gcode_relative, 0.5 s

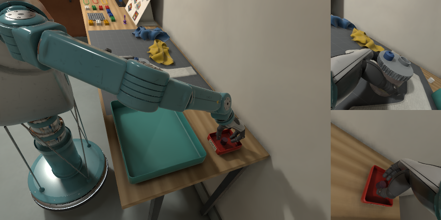R 558 -592 38, 0 0 -100, 83 -56 0, 40, tips 15 19 124, 21 74 126, 4 73 125. L 496 -40 43, 39 -84 -37, -91 -42 0, 86, tips 15 6 125, 21 -94 125, 5 -96 125. Base. Camera 50 -762 600, 49 52 -70, 80 -59 11

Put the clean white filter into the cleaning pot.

T1 G91 G1 X14.9 Y70.8 Z32.2 A0.0 B0.0 C0.0 S40.9
T2 G91 G1 X0.0 Y0.0 Z0.0 A0.0 B0.0 C0.0 S70.6
